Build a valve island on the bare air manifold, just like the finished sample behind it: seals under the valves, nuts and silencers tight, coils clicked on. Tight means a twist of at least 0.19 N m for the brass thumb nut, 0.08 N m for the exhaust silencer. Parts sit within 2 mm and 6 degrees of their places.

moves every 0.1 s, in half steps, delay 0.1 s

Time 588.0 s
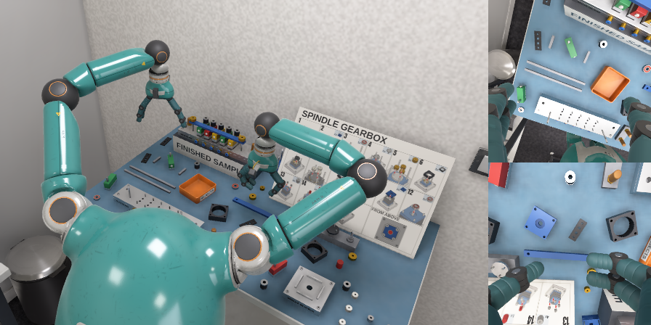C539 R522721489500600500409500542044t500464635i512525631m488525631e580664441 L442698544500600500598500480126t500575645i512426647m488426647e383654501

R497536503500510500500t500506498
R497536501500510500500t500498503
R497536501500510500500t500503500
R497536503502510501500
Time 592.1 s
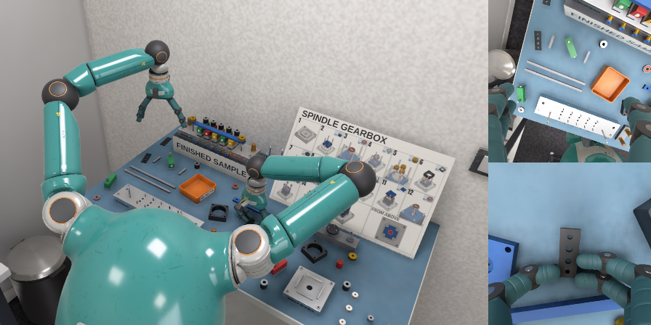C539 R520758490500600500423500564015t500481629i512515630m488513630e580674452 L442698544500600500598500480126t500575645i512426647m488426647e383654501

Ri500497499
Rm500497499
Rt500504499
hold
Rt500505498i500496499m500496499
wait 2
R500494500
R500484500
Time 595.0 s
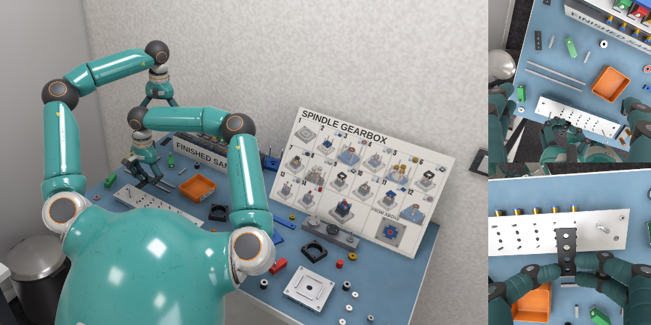C539 R432733508501600500415501552014t500482630i512513630m488513631e502664484 L441698544500600500598500480126t500575645i512426647m488426647e383654501

R497532501
hold
hold
R503500499
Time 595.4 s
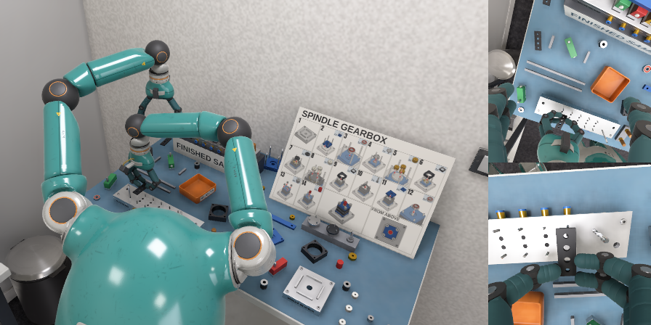C539 R430740508500600500415500552014t500482630i512513630m488513631e501667486 L442698544500600500598500480126t500575645i512426647m488426647e383654501

hold
R500502500
R499512502500498500500
R497524501500496500500
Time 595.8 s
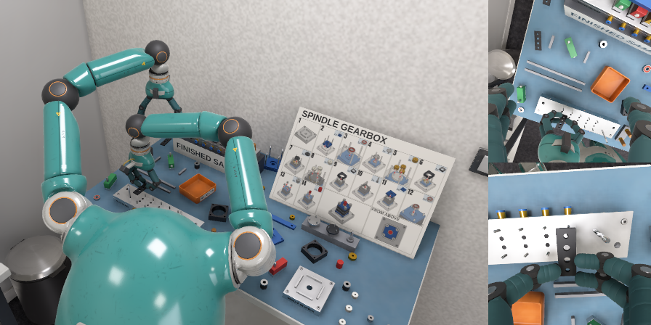C539 R430740508500600500415500552014t500482630i512513630m488513631e501668486 L442698544500600500598500480126t500575645i512426647m488426647e383654501

R498530499
R496528499500498500500
R498518499500498500500
hold
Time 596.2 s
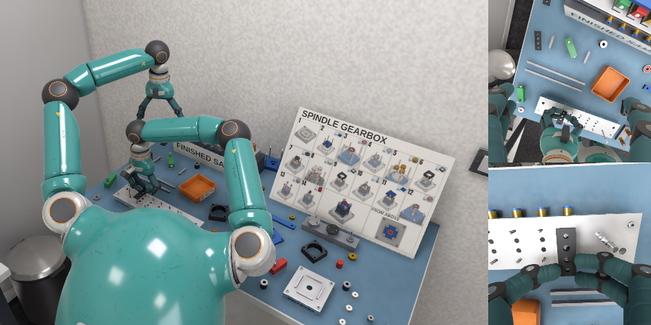C539 R430745508500600500414500551014t500482630i512513630m488513631e500670487 L442698544500600500598500480126t500575645i512426647m488426647e383654501

hold
hold
R498502499e497494497
R498506499
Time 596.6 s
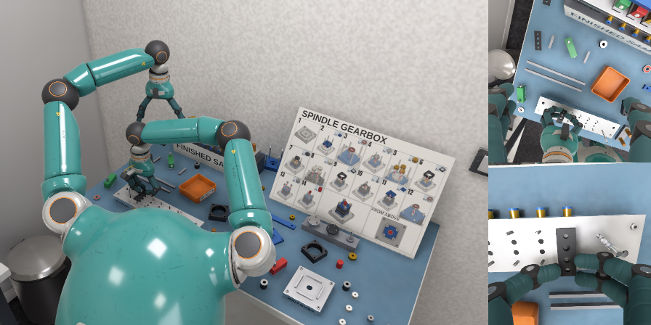C539 R430746508500600500414500550014t500482630i512513630m488513631e500670487 L442698544500600500598500480126t500575645i512426647m488426647e383654501

R498510499
R500512500
R500510500
R500510500
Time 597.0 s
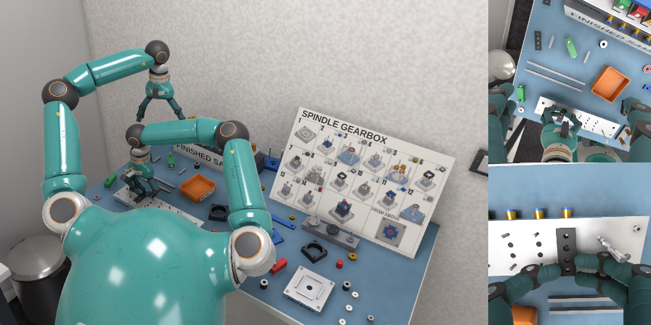C539 R430749508500600500413500550014t500482630i512513630m488513631e500671487 L442698544500600500598500480126t500575645i512426647m488426647e383654501

R500510500
R500510500
R500508500
R500500500
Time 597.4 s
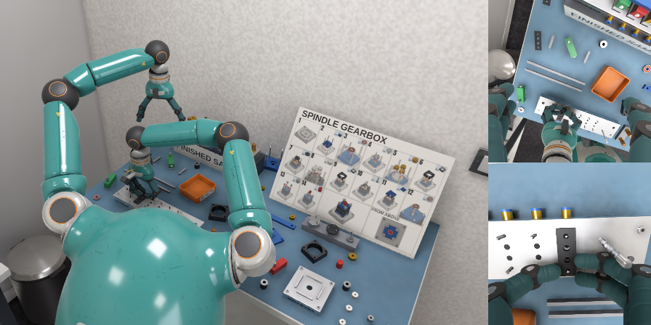C539 R429750508500600500414500550014t500482630i512513630m488513631e500672488 L442698544500600500598500480126t500575645i512426647m488426647e383654501

hold
hold
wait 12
Rt500504498i500498499m500496497
Rt500501500i500499500m500499500
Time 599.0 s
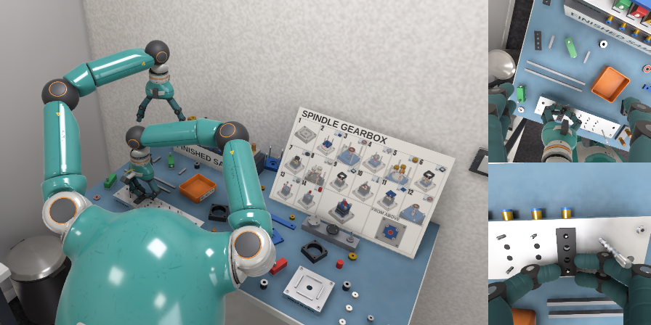C539 R429750508500600500414500550014t500482630i512513630m488513631e500672488 L442698544500600500598500480126t500575645i512426647m488426647e383654501

Rt500499500i500501500m500501500
Rt500497500i500503500m500503500
Rt500496500i500504500m500504500
Rt500494500i500506500m500506500
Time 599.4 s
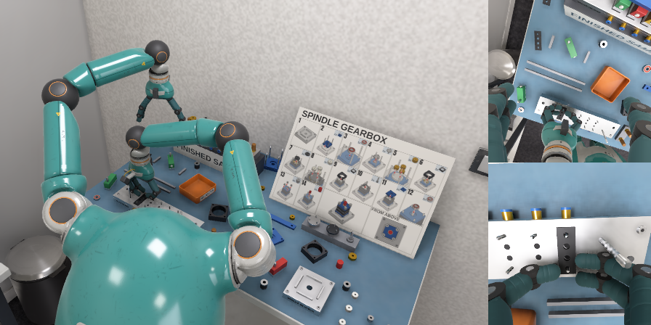C539 R429750508500600500414500550018t500480630i512515630m488515631e500672488 L441698544500600500598500480126t500575645i512426647m488426647e383654501

Rt500494501i500505500m500506500
Ri500504500
Rt500496500
Rt500497500
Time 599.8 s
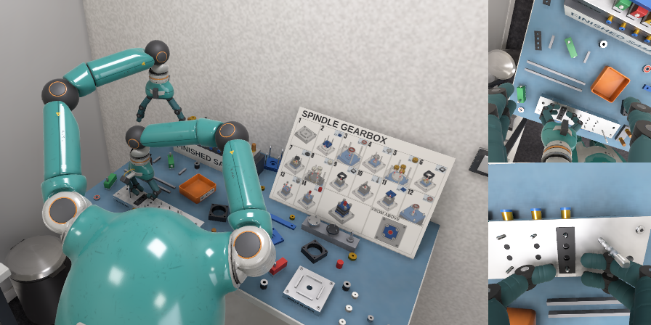C539 R429750508500600500414500550026t500477629i512520631m488520631e499672488 L441698544500600500598500480126t500575645i512426647m488426647e383654501

R500494500 L499502502t500495500i500505500m500505500
R500466500 L496508505500502500500t500488500i500512500m500512500
R500436500t500501501 L493516508500504500500t500488500i500512500m500512500
R500420500t500503500 L490520509500504500500t500490500i500511500m500511500
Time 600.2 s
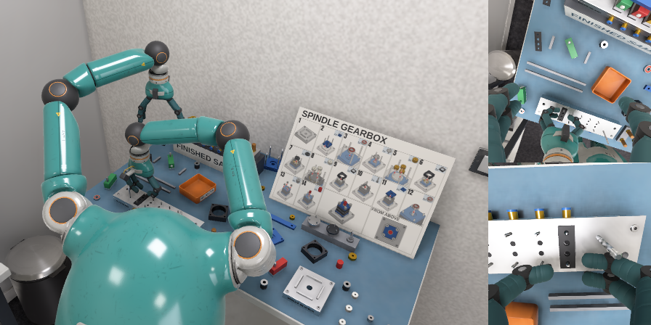C539 R429745508500600500414500550030t500474629i512521631m488521631e500671487 L441699545500600500598500479115t500567646i512435647m488435647e382655501

R503422497e507462483 L489524511500504500500t500493500i500511500m500511500
R515434489t500502500e517460483 L487528512500506500500t500495500i500511500m500511500
R532454478e538466487 L486530514500506500500t500495500i500511500m500511500
R555476464t500501500e560470490 L485532516500506500500t500494500i500511498m500511498
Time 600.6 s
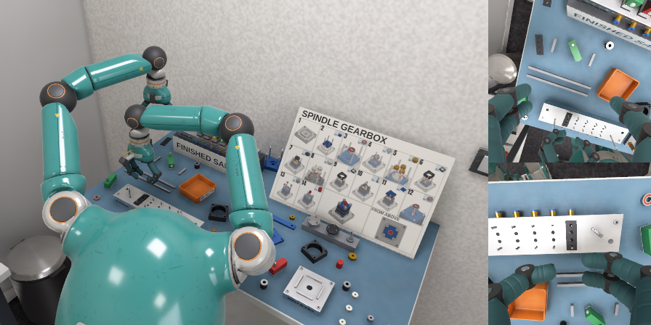C539 R432730506500600500414500550027t500477629i512521631m488521631e502663484 L438704547500600499597500475093t500558646i512448647m488448647e380657502

R578492450e582472488 L484534517500508500500t500492500i500511494m500511494
R593502440e599476484 L484534517500508500500t500492499i500512488m500512488
R599504436e601480478 L485534516500506500500t500491498i500512486m500512486
R602504433e603484470 L485536516500506500500t500491495i500511490m500511490
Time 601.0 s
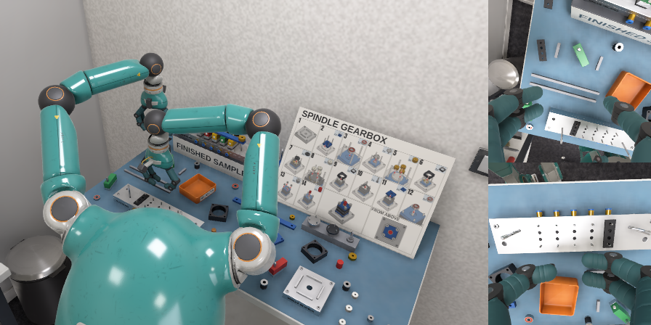C539 R449728495500600501414499550026t500478630i512521631m488521631e519657481 L435712551500600499595500470068t500549646i512464638m488464638e378661504

R602506433e601488463 L483536515500508500500t500491492i500510495m500510495
R600506434e599494458 L483536517500508500500t500490488i500503498m500503498
R594504438e591498455 L484532517503508499500t500489488i500505499m500505499
R578504450e577502458 L483534517503506499500t500491492
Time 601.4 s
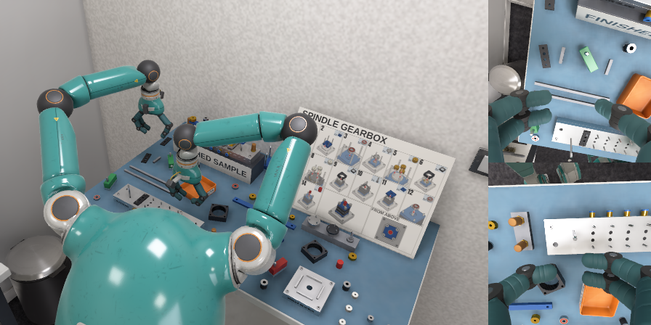C539 R473729479499600501414499550026t500478629i512521631m488521631e547654470 L431720555500600500593500464043t500534633i512473631m488473631e375665505

R557504465e554502468 L485534516500506500500t500493496
R529502481 L483536517500508500500t500494499
L484536519500508500500t500504503i500502499m500502499
L483536517500506500500t500497500i500501500m500501500
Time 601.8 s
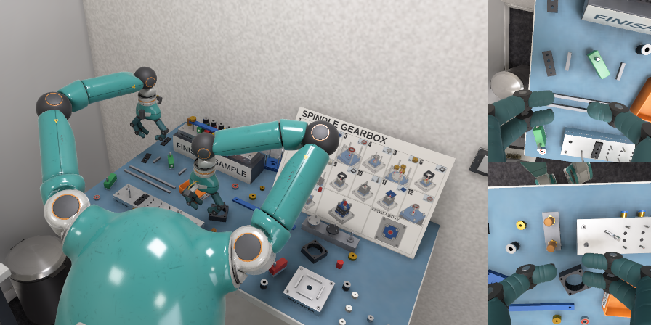C539 R481729474499600500414499550026t500478629i512521631m488521631e554654466 L427728558500600500591500459034t500527630i512476630m488476630e374669507

L485534516500506500500
L483534515500508500500i500499501m500499501
L483534517500508500500
R500500500 L484534517500506500500
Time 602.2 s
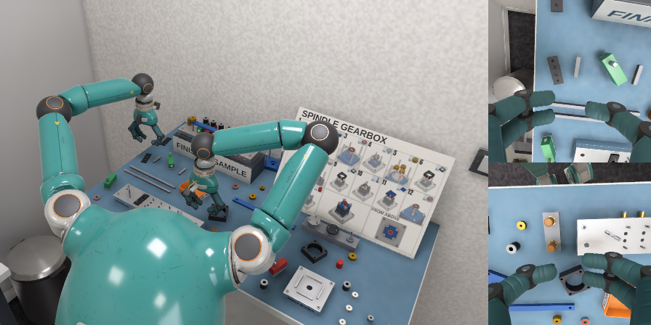C539 R481729474500600500414500550026t500478629i512521631m488521631e554654466 L424736562500600500589500454031t500525629i512476631m488476631e372673508

L485532516502506501500
L486530514502506501500
L488528513501506498500
L492526510
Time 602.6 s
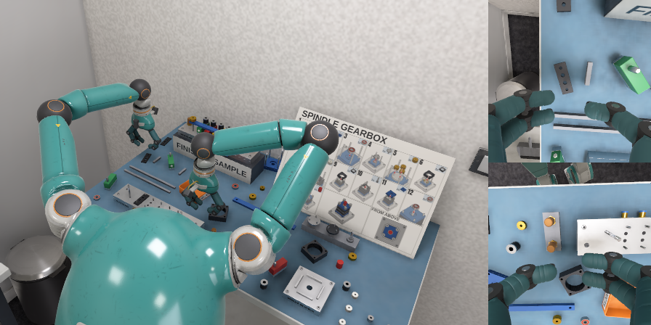C539 R481729474500600500414500550026t500478629i512521631m488521631e554654466 L421742565500600500587500450031t500525629i512476631m488476631e372676509

L493524506500502500500
L494524504
L497522503500502500500
L499518502
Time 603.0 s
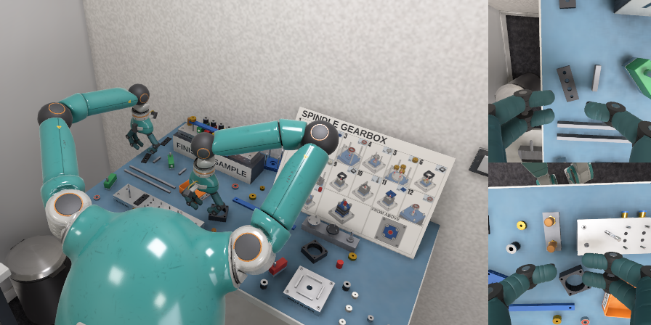C539 R481729474500600500414500550026t500478629i512521631m488521631e554654466 L420747566500600500586500449031t500525629i512476631m488476631e371678509

L500514500
L500508500
hold
hold
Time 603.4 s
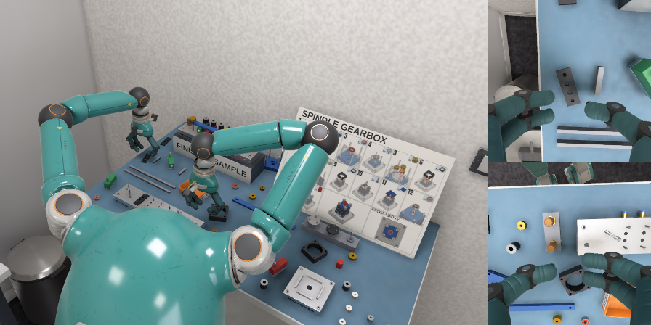C539 R481729474500600500414500550026t500478629i512521631m488521631e554654466 L420749566500600500586500448031t500525629i512476631m488476631e371680510

hold
L503500497
L504500495502502501500
hold
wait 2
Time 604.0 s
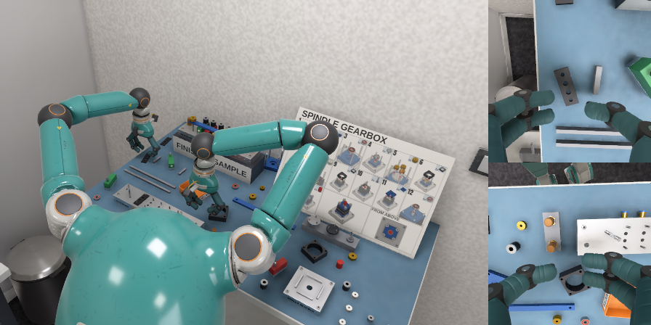C539 R481729474500600500414500550026t500478629i512521631m488521631e554654466 L420749565500600501585500448031t500525629i512476631m488476631e371679510

L499502497497500501500
L500502496
hold
hold
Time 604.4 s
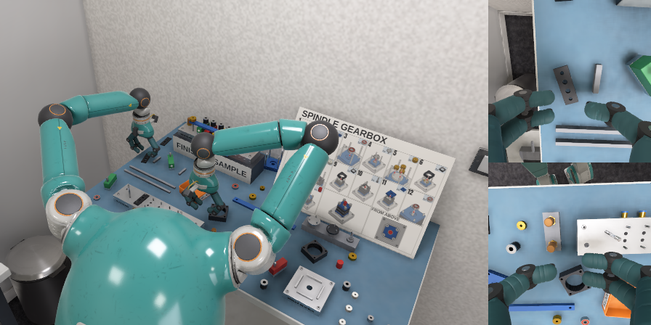C539 R481729474500600500414500550026t500478629i512521631m488521631e554654466 L420750565499600500585500448031t500525629i512476631m488476631e371679510

L500500500
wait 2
L500500500500498500500
L499500502501498498500
hold
L500500500
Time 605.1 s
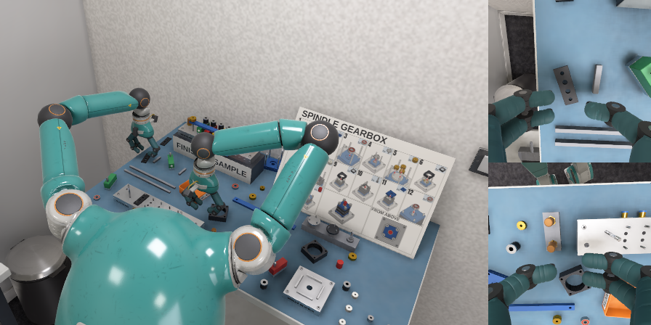C539 R481729474500600500414500550026t500478629i512521631m488521631e554654466 L420750565500600500586500448031t500525629i512476631m488476631e371679510

hold
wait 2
L500506500e504494500
L500510500
L500512500
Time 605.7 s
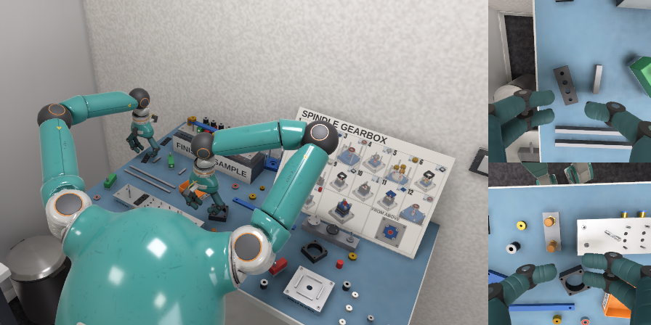C539 R481729474500600500414500550026t500478629i512521631m488521631e554654466 L420750565500600500586500448031t500525629i512476631m488476631e371679510

L500510500
L500512500
L500512500
L500512500
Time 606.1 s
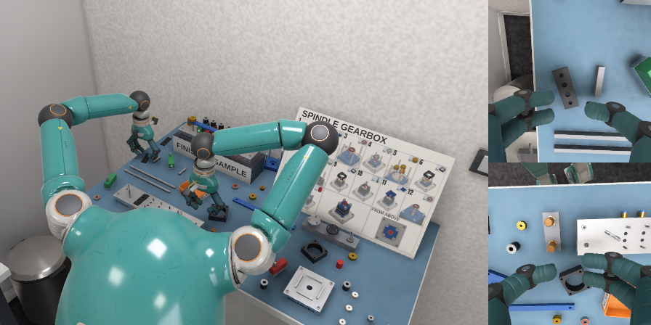C539 R481729475500600500414500550026t500478629i512521631m488521631e554654466 L420753565500600500586500448031t500525629i512476631m488476631e371680510

L500512500
L500512500
L500512500
L500512500
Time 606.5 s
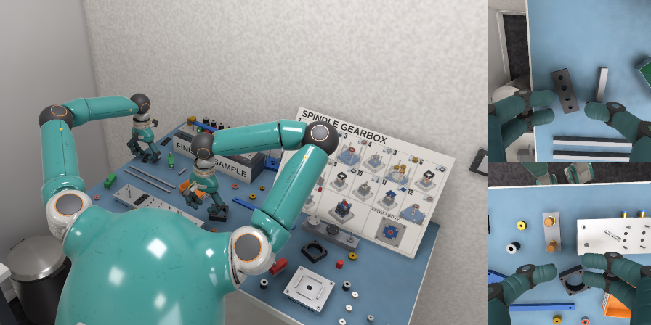C539 R481729474500600500414500550026t500478629i512521631m488521631e554654466 L420755565500600500586500448031t500525629i512476631m488476631e371681510

L500510500
L500506500
Lt500500501
hold
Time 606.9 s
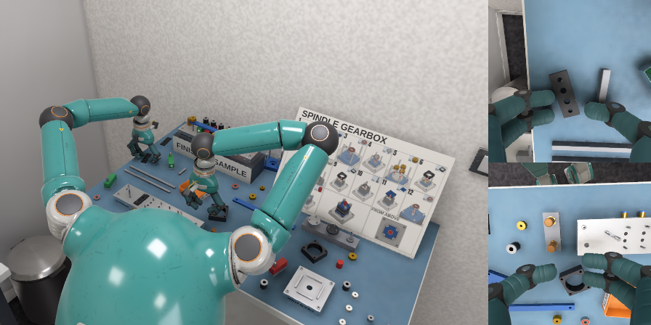C539 R481729474500600500414500550026t500478629i512521631m488521631e554654466 L420757565501600500586499448030t500524629i512476631m488476631e371682510

Lt500501501
L500500500t500501501
hold
hold
Lt500501501
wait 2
L500502500
Lt500497501i500505500m500505500
Lt500496500
Lt500496500i500505500m500505500
Lt500497500i500505500m500505500
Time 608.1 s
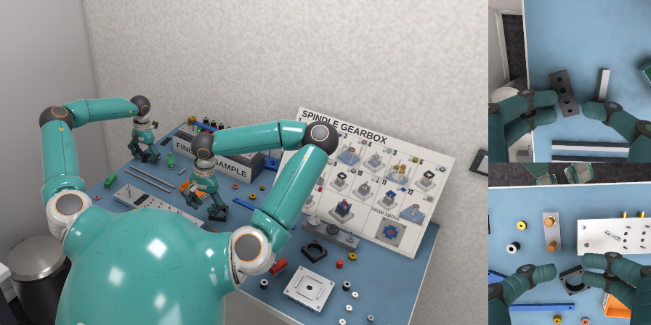C539 R481729474500600500414500550026t500478629i512521631m488521631e554654466 L420757565500600500586500448023t500521630i512481631m488481631e371682510

L499502502t500498500i500505500m500505500
Lt500497500i500505500m500505500
Lt500497500i500505500m500505500
Lt500496500i500505500m500505500
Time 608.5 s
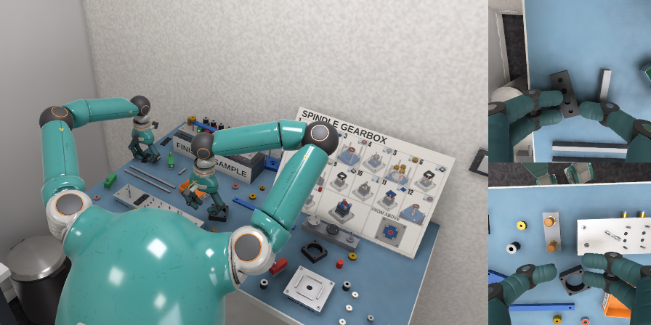C539 R481729474500600500414500550026t500478629i512521631m488521631e554654466 L420757565500600500586500448014t500518630i512486631m488486631e371682510

Lt500496500i500505500m500505500
Lt500496500i500505500m500505500
Lt500496500i500505500m500505500
Lt500496500i500505500m500505500
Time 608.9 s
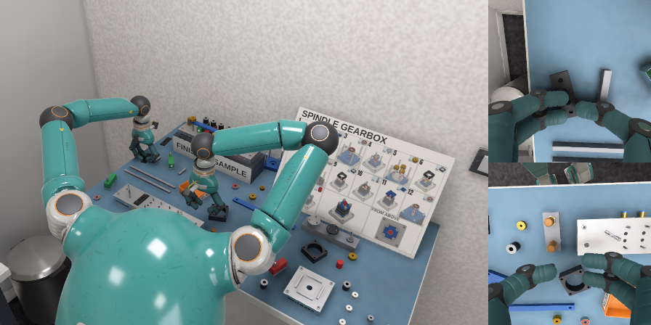C539 R481729474500600500414500550026t500478629i512521631m488521631e554654466 L420757565500600500586500448005t500514630i512491631m488491631e371682510

Lt500495500m500504500
Lt500495500
Lt500495500
Lt500499499i500502499m500501499
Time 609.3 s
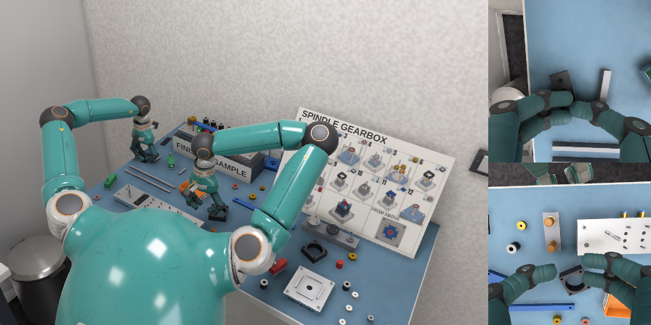C539 R481729474500600500414500550026t500478629i512521631m488521631e554654466 L420757565500600500586500448000t500508630i512495631m488496631e372682510

Lt500498498i500503499m500503499
Lt500497497i500504498m500504498
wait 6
Lt500499500i500500499m500500499
Lt500499500i500500499m500500499
Lt500499500i500501500m500500499
Lt500500499i500501500m500501500
Lm500501500
hold
Lt500499500
hold
hold
L500492500
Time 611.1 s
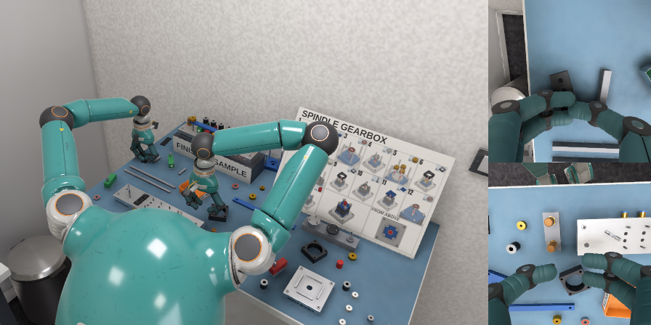C539 R481729474500600500414500550026t500478629i512521631m488521631e554654466 L420757565500600500586500448000t500507629i512497630m488497630e371682510

L501480498
L501460496500498500500
L503446493500492500500
L506446479500472500500
